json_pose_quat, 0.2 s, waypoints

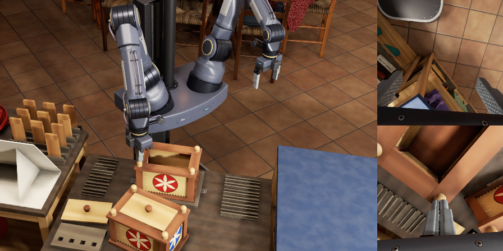R 329 -408 190, 0 0 -100, 100 -7 0, 0. L 332 240 282, 0 0 -100, 0 100 0, 110. Base. Camera 1396 -1118 1350, -59 52 -62, 63 77 4
{"right": {"position": [0.329, -0.408, 0.190], "rotation": [0.002, -0.730, -0.683, 0.001], "gripper": 0.000}, "left": {"position": [0.332, 0.240, 0.282], "rotation": [0.001, 0.000, -1.000, 0.001], "gripper": 0.110}, "base": [0.000, 0.000, 0.000]}

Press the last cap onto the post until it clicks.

{"right": {"position": [0.328, -0.408, 0.190]}}
